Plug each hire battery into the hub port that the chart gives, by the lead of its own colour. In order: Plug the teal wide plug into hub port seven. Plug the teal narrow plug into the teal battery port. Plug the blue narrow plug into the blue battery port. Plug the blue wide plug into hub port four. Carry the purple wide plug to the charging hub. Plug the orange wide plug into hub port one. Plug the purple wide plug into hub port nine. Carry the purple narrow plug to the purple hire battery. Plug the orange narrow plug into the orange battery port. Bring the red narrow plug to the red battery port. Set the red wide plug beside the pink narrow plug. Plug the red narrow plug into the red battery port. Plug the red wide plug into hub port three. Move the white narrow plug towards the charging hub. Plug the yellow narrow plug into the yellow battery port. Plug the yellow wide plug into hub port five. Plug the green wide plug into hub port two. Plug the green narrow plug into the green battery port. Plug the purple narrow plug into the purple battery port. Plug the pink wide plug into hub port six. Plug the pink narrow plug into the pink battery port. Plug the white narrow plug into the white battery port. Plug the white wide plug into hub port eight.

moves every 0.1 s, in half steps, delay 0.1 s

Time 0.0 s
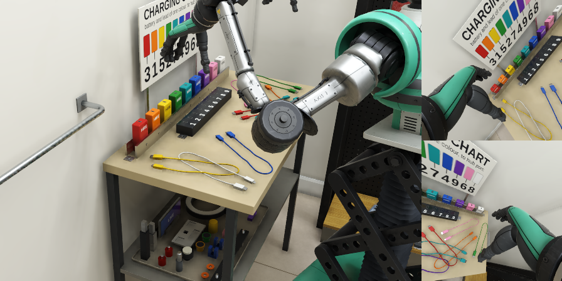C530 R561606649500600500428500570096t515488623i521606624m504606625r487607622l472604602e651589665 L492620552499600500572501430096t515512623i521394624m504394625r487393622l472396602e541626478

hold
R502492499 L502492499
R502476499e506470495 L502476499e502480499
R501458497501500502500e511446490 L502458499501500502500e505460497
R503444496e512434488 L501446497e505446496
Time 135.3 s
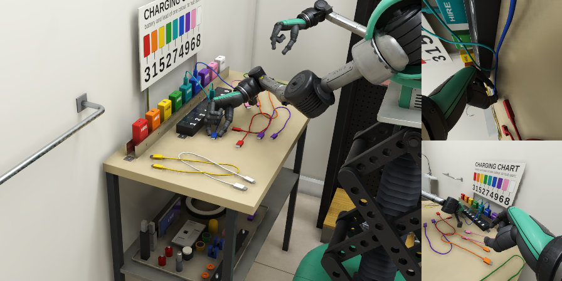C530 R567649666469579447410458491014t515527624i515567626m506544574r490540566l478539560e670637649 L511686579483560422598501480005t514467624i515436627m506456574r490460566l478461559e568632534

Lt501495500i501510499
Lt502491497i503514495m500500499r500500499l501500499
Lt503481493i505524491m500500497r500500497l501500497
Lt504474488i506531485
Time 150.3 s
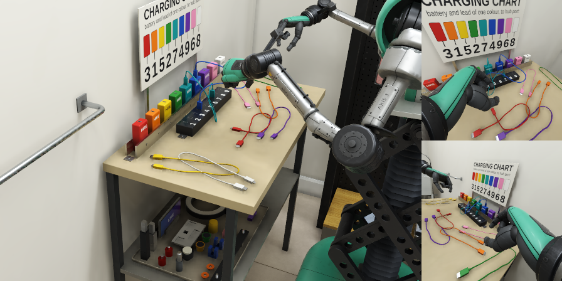C530 R573649676470579446410458490014t515527624i515567626m506544574r490540566l478539560e676637660 L529647587520579558586513452013t515473624i515433625m507457574r490460566l479461559e587640480

L513510499473496512500
L515510500469496514500
L517510499467494514500
L520510500465494515500
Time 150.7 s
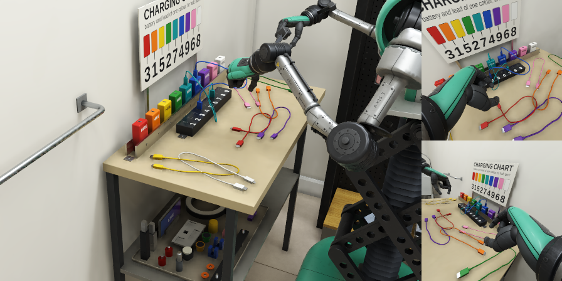C530 R573649676470579446410458490014t515527624i515567626m506544574r490540566l478539560e676637660 L531650586510591540587511452013t515473624i515433625m507457574r490460566l479461559e584639483

L520512500465494515500
L517514499463496516500
L517514499463496516500
L518514501465496515500
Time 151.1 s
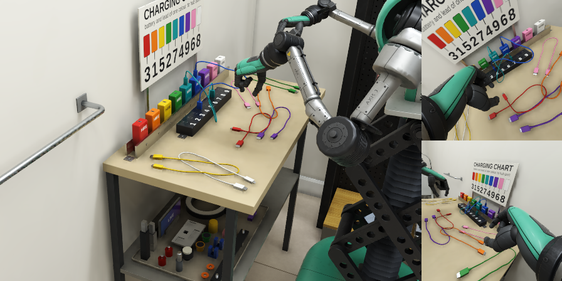C530 R573649676470579446410458490014t515527624i515567626m506544574r490540566l478539560e676637660 L535653585498599515588509453013t515473624i515433625m507457574r490460566l479461559e580639488

L518514501465496515500
L518516501465496515500
L518516501464496513500
L518516501464496513500
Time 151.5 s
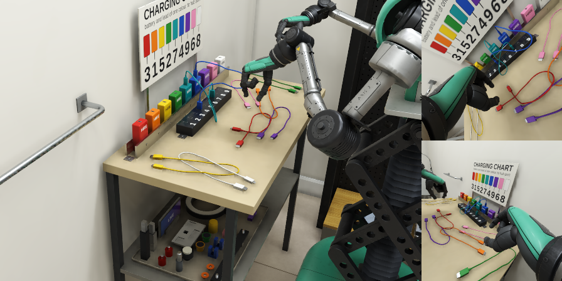C530 R573649676470579446410458490014t515527624i515567626m506544574r490540566l478539560e676637660 L538657584487599490589507454013t515473624i515433625m507457574r490460566l479461559e577640496

L518516501464496513500
L520518500464496513500
L519518498463498516500
L517518499465498515500
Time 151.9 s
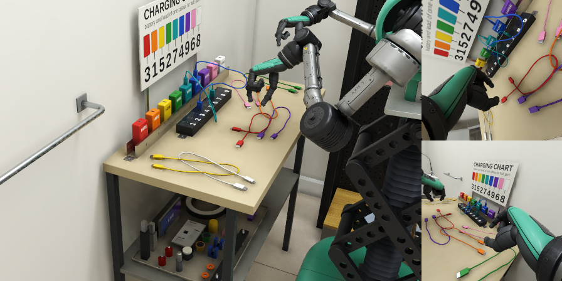C530 R573649676470579446410458490014t515527624i515567626m506544574r490540566l478539560e676637660 L542660583478591464589504455013t515473624i515433625m507457574r490460566l479461559e574640506

L516518502464498513500e503504542
L516518502464498513500e547532547
L517522499464498513500e576548543
L518528496468498512500e565536533
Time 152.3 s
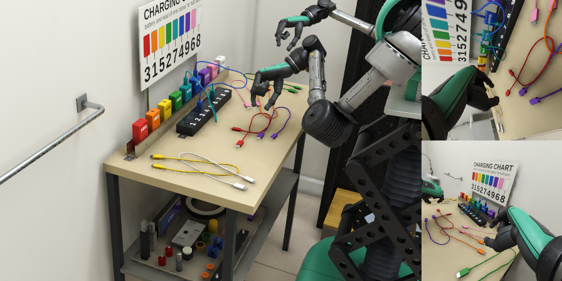C530 R573649676470579446410458490014t515527624i515567626m506544574r490540566l478539560e676637660 L545663582470576442590502456013t515473624i515433625m507457574r490460566l479461559e577642515

L513534499474498509500e536518523
L506542499482498508500e521508513
L502546499487500506500
L500538500493500503500
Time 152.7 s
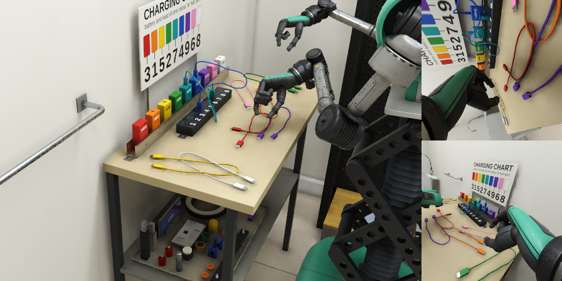C530 R573649676470579446410458490014t515527624i515567626m506544574r490540566l478539560e676637660 L547671581466562429590500457013t515473624i515433625m507457574r490460566l479461559e587647521

L500526500
L500512500
L500504500500500500500
hold
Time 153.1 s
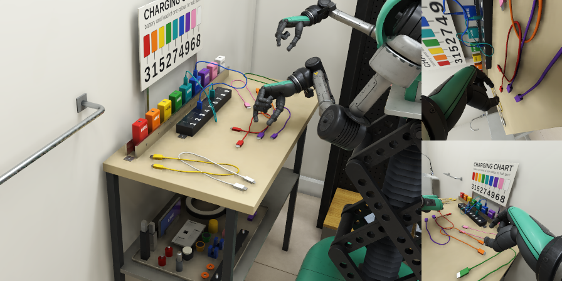C530 R573649676470579446410458490014t515527624i515567626m506544574r490540566l478539560e676637660 L547675581466560428590500457013t515473624i515433625m507457574r490460566l479461559e589648521

hold
hold
L500508500
L499518498
L501530497
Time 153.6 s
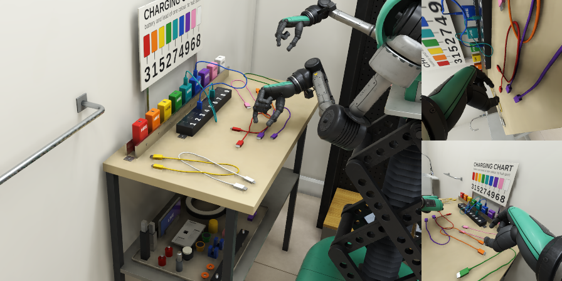C530 R573649676470579446410458490014t515527624i515567626m506544574r490540566l478539560e676637660 L547677581466560428590500457013t515473624i515433625m507457574r490460566l479461559e589648521

L501538497
L500536500
L500528500
L500520500
